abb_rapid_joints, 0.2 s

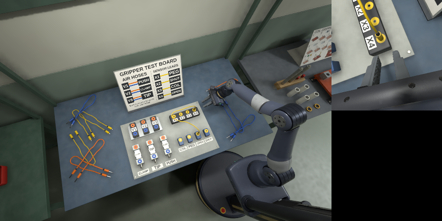R joints -4 43 74 40 62 -99, 586 169 94, 6 58 -81, 99 -10 0, 25. Torso joints 438. Base. Camera 241 605 1086, 35 -16 -92, -34 -94 3
MoveAbsJ [-4.5,43.4,74.1,40.5,62.0,-99.0], vmax, fine, tool0;
g_MoveTo 25.3;
Set_torso [438.0];
Set_base [0.0,0.0,0.0];

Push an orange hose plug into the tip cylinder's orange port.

MoveAbsJ [-5.1,39.9,76.9,32.1,55.8,-82.9], vmax, fine, tool0;
